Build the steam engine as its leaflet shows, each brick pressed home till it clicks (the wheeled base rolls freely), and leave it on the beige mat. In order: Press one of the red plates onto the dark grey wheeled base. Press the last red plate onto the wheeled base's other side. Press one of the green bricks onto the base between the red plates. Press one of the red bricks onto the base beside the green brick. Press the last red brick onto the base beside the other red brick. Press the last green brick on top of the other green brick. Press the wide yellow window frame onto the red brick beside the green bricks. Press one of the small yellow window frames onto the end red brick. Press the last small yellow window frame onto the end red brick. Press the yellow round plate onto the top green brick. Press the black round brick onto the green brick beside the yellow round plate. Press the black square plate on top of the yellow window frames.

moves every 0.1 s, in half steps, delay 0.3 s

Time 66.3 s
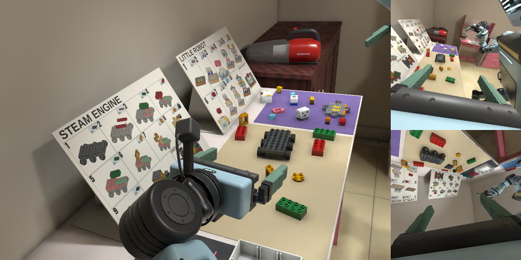C527 R614569471413539470537510408110e699614476 L513575369553523582584500446110e520605270

hold
B504502506
B514508521
B527516539
B536523552
B539525557
B536523553
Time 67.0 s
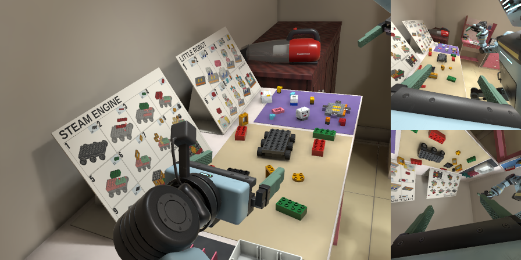C527 R601569471415539465542511410110e686614481 L506575362547523585587501451110e519605265

B528517541
B515509523
hold
hold
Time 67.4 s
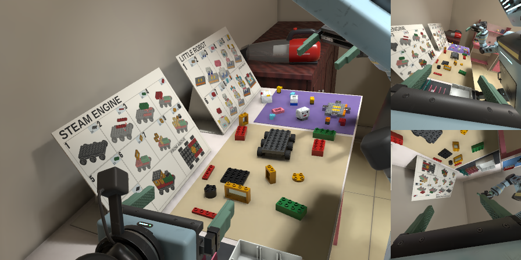C527 R564569466422539452556510418110e647614489 L486575345534523591594500465110e516605250

hold
hold
hold
hold
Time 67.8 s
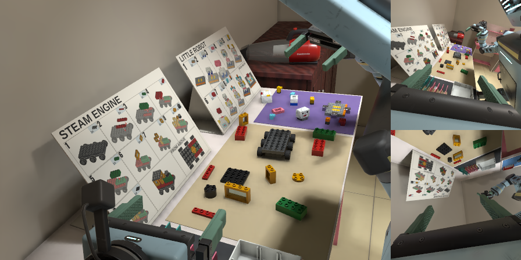C527 R563569466422539451557510418110e645614489 L487575343533523591594500466110e516605249

hold
hold
R498502500
R488514499506500498500
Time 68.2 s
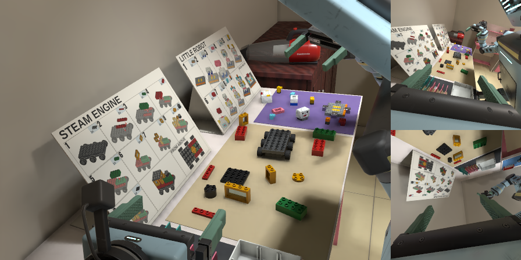C527 R562569466422539451557510418110e644614489 L486575343533523592594500466110e516605249

R472528496514500495460
R445540491525498490460
R423550489533496486460e460460527
R409558488539496482460e425468525
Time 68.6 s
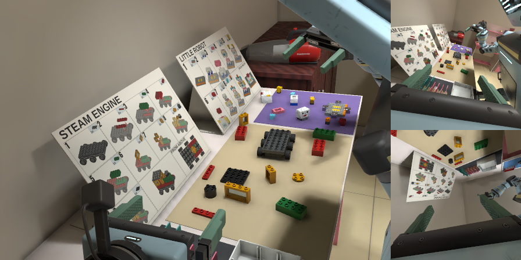C527 R559572466423543453557513419104e644613490 L486575343533523592594500466110e516605249

R405564486543494481460e403476516
R401568484545492479471e388482507
R397572482545490479500
R393574483545490477500
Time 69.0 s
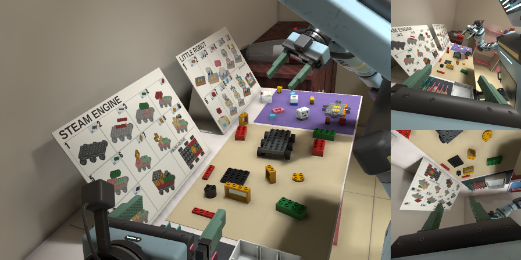C527 R541583463431563465562528427047e630606495 L486575343533523591594500466110e516605249

R395576483545490475500
R395574483545488475500
R397572484545486475500
R407570486539488476500
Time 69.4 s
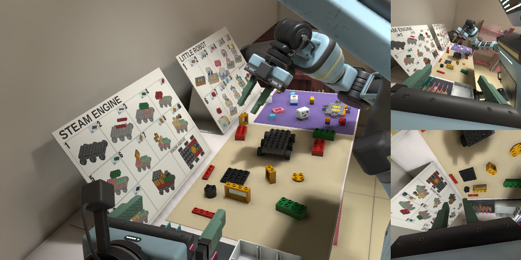C527 R518599459445582484573538443032e604603492 L486575343533523591594500466110e516605249

R421564487533490478500
R443556492523492485500
R466546494513496491500
R484536497506498498500
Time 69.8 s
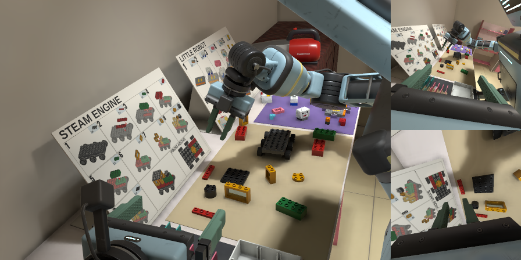C527 R498613456461592505584538460032e583598482 L486575343533523591594500466110e516605249

R494524498
R500514500500500500500
R500506500
hold
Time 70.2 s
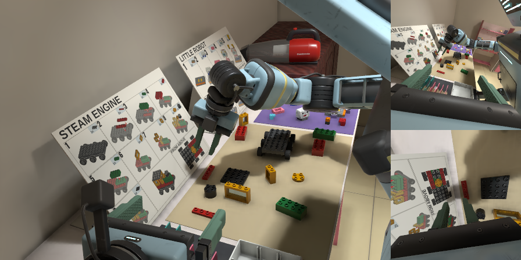C527 R493621455464593510586537465032e579599479 L486575343533523591594500466110e516605249

hold
R500500500
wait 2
R502522500497500490500
R504544500495500478500
R506558498490500463500
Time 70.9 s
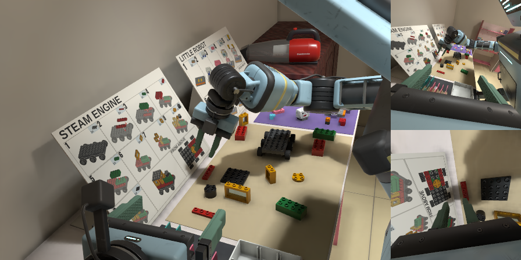C527 R493622455464593510586537465032e579600479 L486575343533523592594500466110e516605249

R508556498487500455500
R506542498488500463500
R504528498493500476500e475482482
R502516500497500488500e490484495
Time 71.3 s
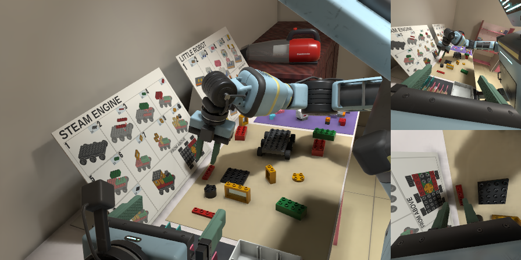C527 R494632455484599505591517463032e573599473 L486575343533523592594500466110e516605249

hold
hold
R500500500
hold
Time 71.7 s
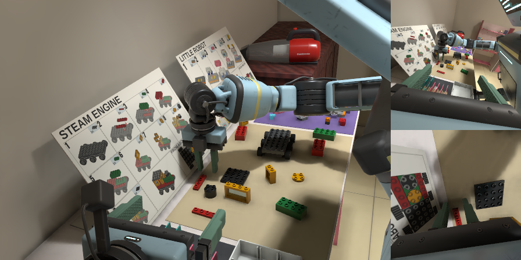C527 R495637455500600500593500463032e569597471 L486575343533523591594500466110e516605249

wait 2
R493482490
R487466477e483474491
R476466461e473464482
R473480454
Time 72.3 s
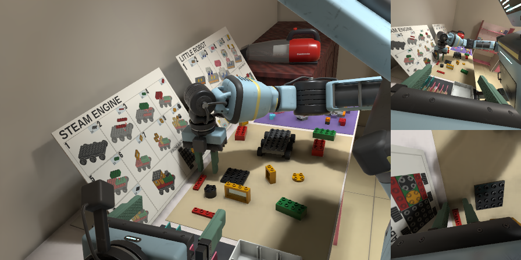C527 R495637455500600500593500463032e569596471 L486575343533523592594500466110e516605249

R477490459
R486496473
R493500488
hold
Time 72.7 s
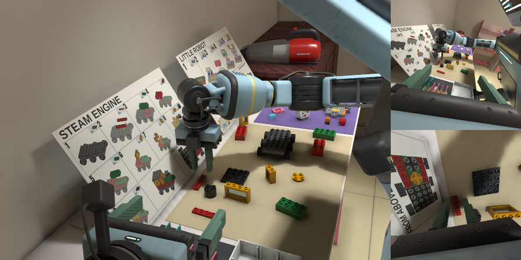C527 R490631446500600500593500463032e563591465 L486575343533523592594500466110e516605249

hold
R500502500
hold
hold
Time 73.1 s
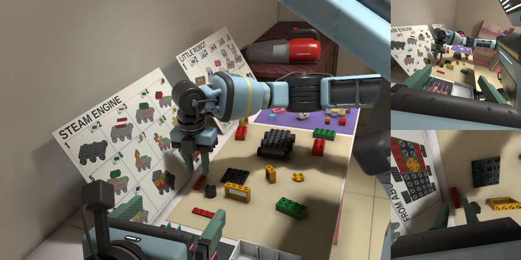C527 R489631444500600500593500463032e562591464 L486575343533523592594500466110e516605249

hold
R500514500500502500500
R500528500
R500532500
R500524500
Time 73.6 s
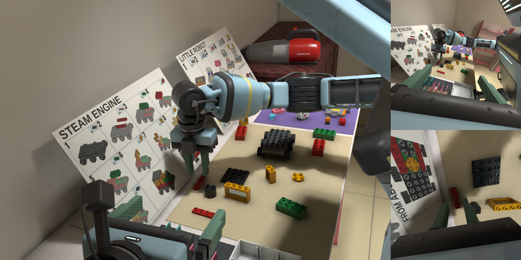C527 R489632444500600500593500463032e562591464 L486575343533523592594500466110e516605249

R500514500
R500506500
R500504500
hold
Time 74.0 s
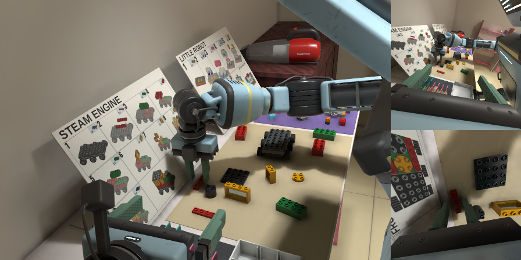C527 R489637444500600500593500462032e563594464 L486575343533523592594500466110e516605249

hold
hold
R500500500500502500468
hold
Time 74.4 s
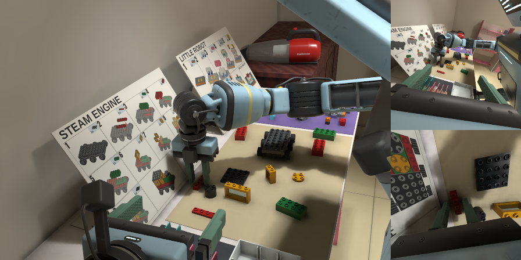C527 R488638444500600500593500462032e563594464 L486575343533523592594500466110e516605249

R500500500500500500500
hold
hold
hold
R502492502500500502500
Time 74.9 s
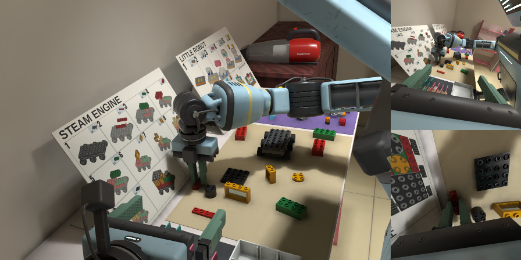C527 R489638444500600500592500462014e563594464 L486575343533523592594500466110e516605249

R504482504500500504500
R515478511503500512500
R528476524508500526500
R547478539510500535500
R565478552512500537500
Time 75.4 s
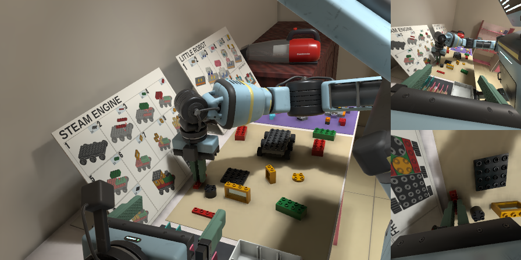C527 R489636444498600500592502462008e565594467 L486575343533523592594500466110e516605249

R578480561512500531500
R584480563511500517500
R586480565508500505500
R586482567508500498500
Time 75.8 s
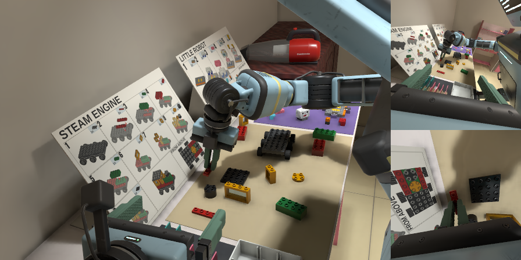C527 R501631454472596508588529463008e586598485 L486575343533523592594500466110e516605249

R586484569505500492500
R586484569503500490500
R584488567501500486500
R580490563493500476500
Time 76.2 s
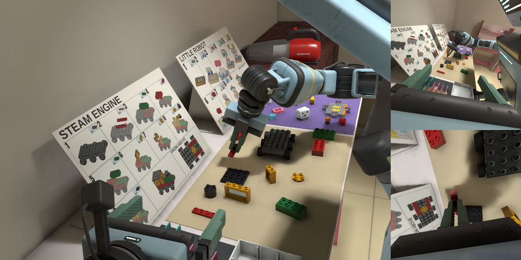C527 R519627468468594515587535465008e606595495 L486575343533523592594500466110e516605249

R574490556484500467500
R557490545478500465500
R540492532478500471500
R521496517487500483500
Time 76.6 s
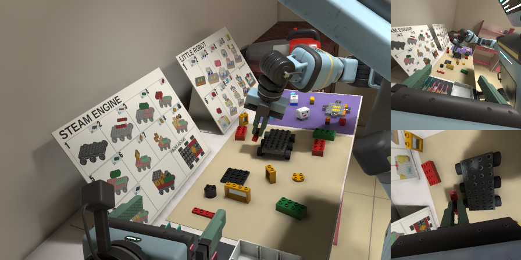C527 R537625483481597513591522464008e619590499 L486575343533523592594500466110e516605249

R508498505494500492500e498486502
Re498484502
hold
hold
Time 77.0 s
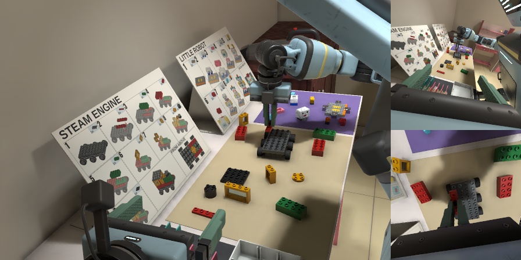C527 R544623489499600500593501463008e619588499 L486575343533523592594500466110e516605249

R500502502
R500504502
R500502500
hold
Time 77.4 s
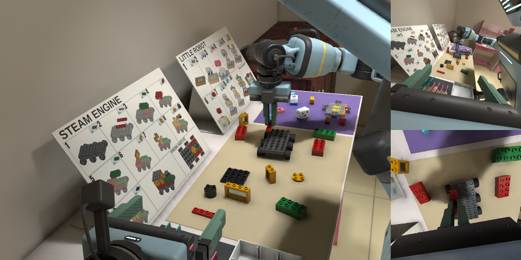C527 R545623489500600500593500463008e619587500 L486575343533523592594500466110e516605249

hold
hold
R500512502
R502522504502500500500
R504526506
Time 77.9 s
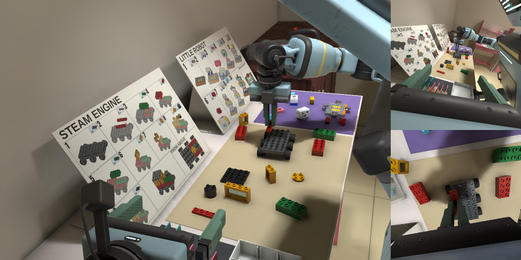C527 R545624489500600500593500463008e619587500 L486575343533523592594500466110e516605249

R504522506
R502518506
R502514504
R502516502
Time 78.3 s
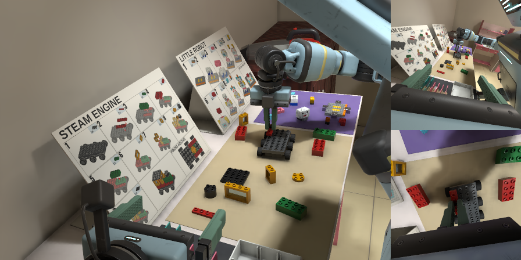C527 R545628490500600500593500463008e621589499 L486575343533523592594500466110e516605249

R502522500
R500528500
R500528500
R502530500
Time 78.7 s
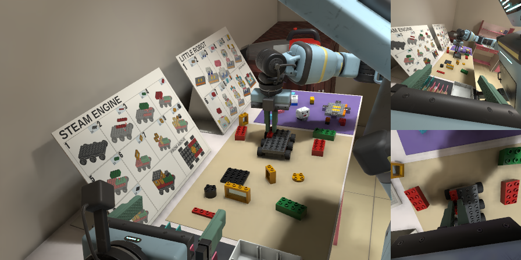C527 R545630490499600501593501463008e622589499 L486575343533523592594500466110e516605249

hold
hold
hold
R500514500
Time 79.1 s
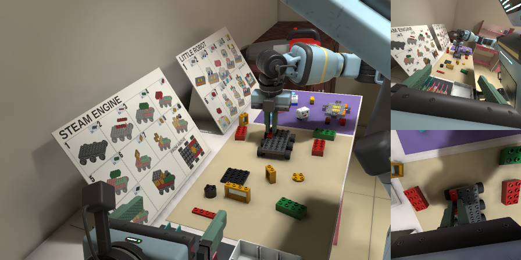C527 R545631490498600501593502463008e622589499 L486575343533523592594500466110e516605249

R500502500500500498510
R500500500500500498500
hold
hold
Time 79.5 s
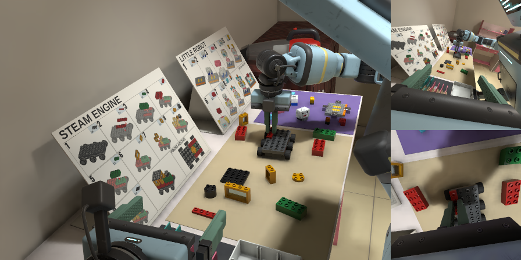C527 R545631490499600501593501463017e621589499 L486575343533523592594500466110e516605249

R500494500
R498480496500498502500
R493464490504494506514
R478458471513484515500
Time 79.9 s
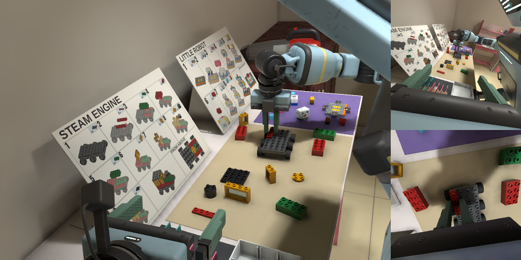C527 R545630490500600501593501463018e621589499 L486575343533523592594500466110e516605249

R463460450521474523500
R445466427524460529500e472492498
R434472410524450529500e453496493
R430478400517448519500e431502486
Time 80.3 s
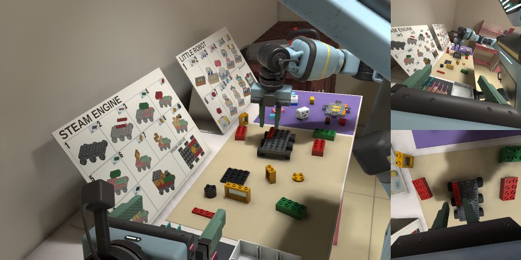C527 R541622484489599509596513474032e619587499 L486575343533523592594500466110e516605249

R425484396510446507500e413498479
R426492398508446501500e404500470
R428498398508446500500e406502464
R430506398508446500500
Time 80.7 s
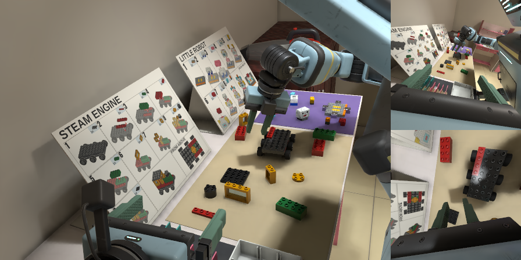C527 R527617463470594514595528514032e605587497 L486575343533523591594500466110e516605249

R428512398508448500500
R428522398508448498500
R430532400508446494500
R432542404505448482500
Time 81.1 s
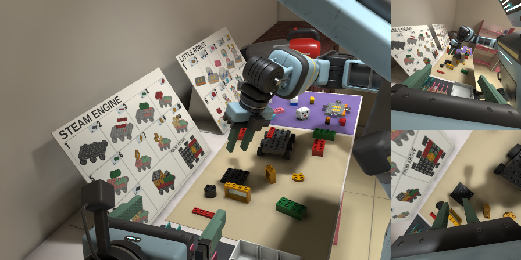C527 R511618441467594507582525552032e585587487 L486575343533523591594500466110e516605249

R436548412502454468500
R449554429502462462500
R465554448500472462500
R482544471500484474500
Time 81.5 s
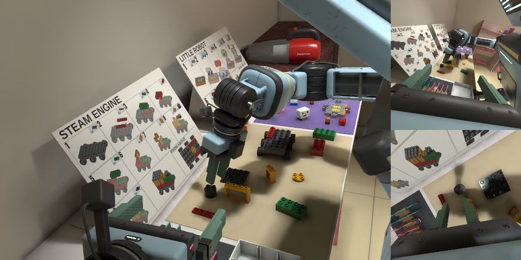C527 R496626420479598501559512580032e565587470 L486575343533523591594500466110e516605249

R493532488499494486500
R500518500
R500508500500500500500
hold
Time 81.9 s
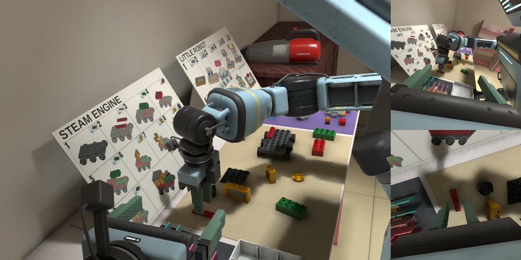C527 R491636413500600500548500588032e556588455 L486575343533523591594500466110e516605249

hold
hold
hold
R500504498
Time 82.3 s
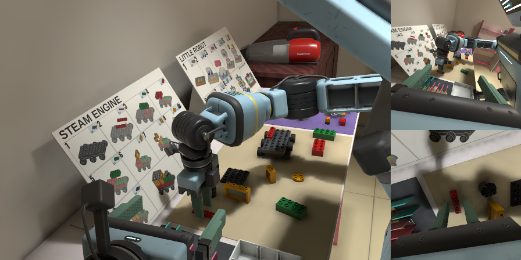C527 R491637412500600500548500588032e556589455 L486575343533523592594500466110e516605249

R502506496500500500468
hold
R500502500
hold
R502498502500502502500
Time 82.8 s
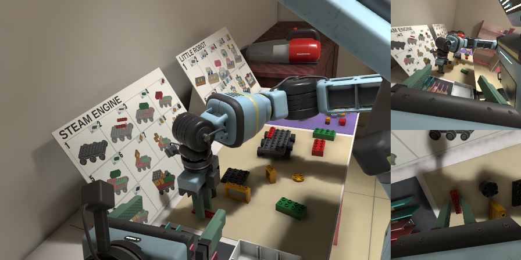C527 R492638412500600500548500588011e556589455 L486575343533523592594500466110e516605249

R511476511501506510500
R519452523499514520500
R535442542498524530500
R550442555498530536500
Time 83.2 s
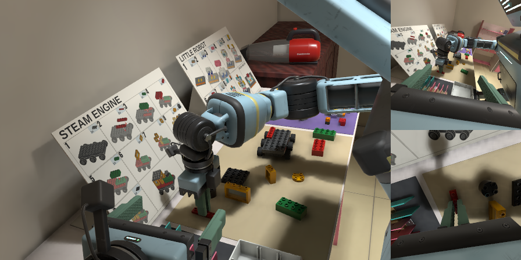C527 R492636413497600500550501587008e557589457 L486575343533523592594500466110e516605249

R560444568496538534500
R573448580496544526500
R580460587495548514500
R580470589492550504500
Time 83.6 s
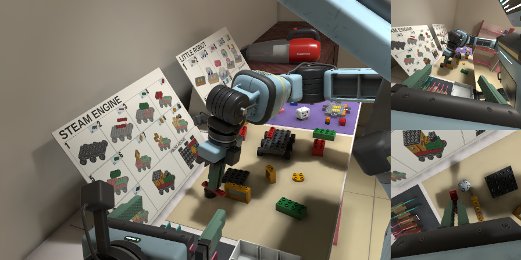C527 R502623424472596502565518574008e572587477 L486575343533523592594500466110e516605249

R580482589492550499500
R582492589492550497500
R582500589492550499500
R582508589494550498500
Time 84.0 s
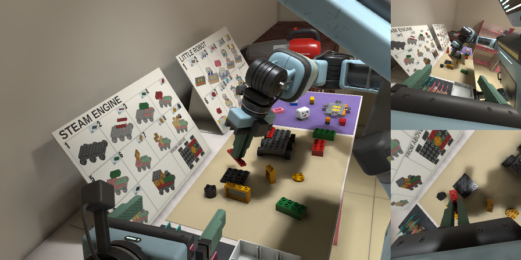C527 R519616444467594508586527544008e591586491 L486575343533523592594500466110e516605249

R582514589494550498500
R580518589494550496500
R578520587489550489500
R575522581483548479500
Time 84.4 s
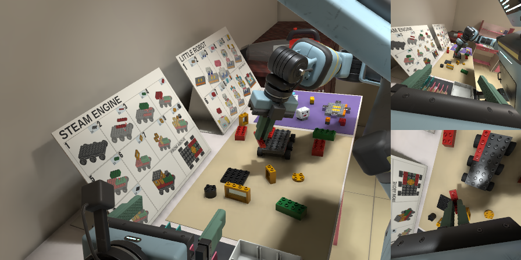C527 R537618463471595514596528508008e614586499 L486575343533523592594500466110e516605249

R562524568478540473500
R547524551476530473500
R530522532481518479500
R513518517489508487500
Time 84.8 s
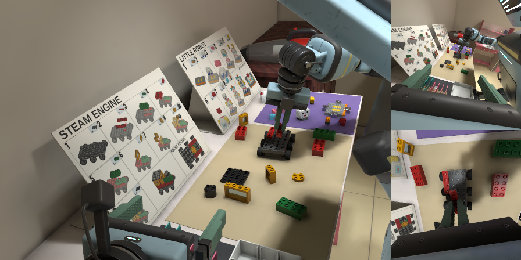C527 R552622480488599510595514472008e630585500 L486575343533523592594500466110e516605249

R504516506
R500512500
R500506500
R500504500
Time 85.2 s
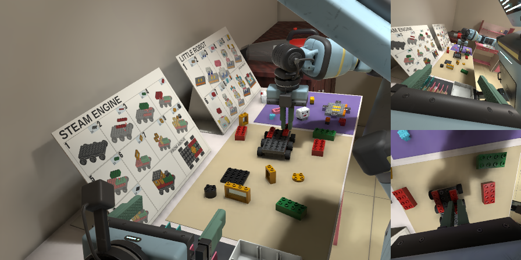C527 R556627485500600501593500463008e631586500 L486575343533523592594500466110e516605249

hold
R500502500
hold
hold
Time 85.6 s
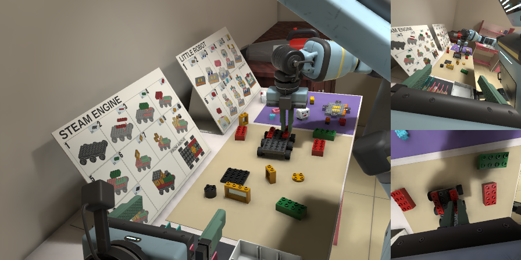C527 R556628485500600501593501464008e631586500 L486575343533523592594500466110e516605249

hold
R500504500500502500500
R502506502498502502500
R502508504
R502510504500500500500
R500514502
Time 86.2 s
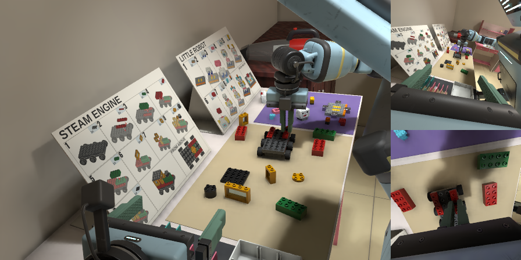C527 R556629485499600500593501463008e632587500 L486575343533523592594500466110e516605249

R500520500
R500526500
R500526500
hold
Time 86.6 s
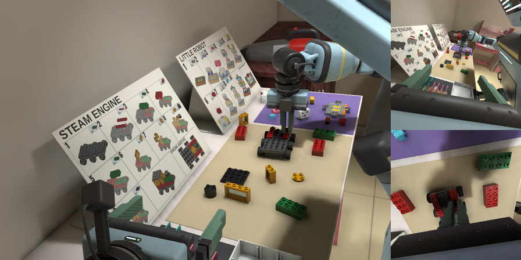C527 R556630486499600500593501463008e632587500 L486575343533523592594500466110e516605249

R500526502
hold
hold
hold
